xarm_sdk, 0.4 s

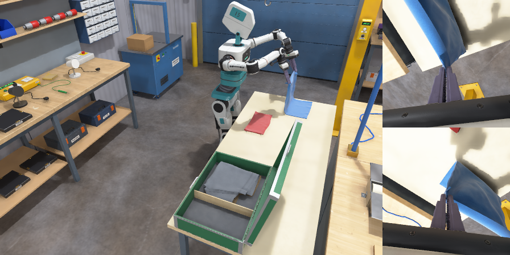R 544 -109 298, 42 0 -91, -41 89 -19, 4. L 545 136 298, 41 0 -91, -86 31 -39, 4. Base. Camera 842 -2290 1319, -40 72 -57, 89 46 -4
right.set_servo_cartesian([544.1, -109.4, 297.9, -168.4, 22.1, -150.8])
right.set_gripper_position(26)
left.set_servo_cartesian([544.8, 136.0, 298.0, -156.6, 7.2, -106.8])
left.set_gripper_position(24)
base.move(0.0, 0.0, 0.0)

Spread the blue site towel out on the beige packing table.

right.set_servo_cartesian([516.1, -109.2, 270.8, -169.0, 19.5, -149.8])
right.set_gripper_position(0)
left.set_servo_cartesian([517.0, 136.0, 271.2, -159.7, 6.6, -107.2])
left.set_gripper_position(0)
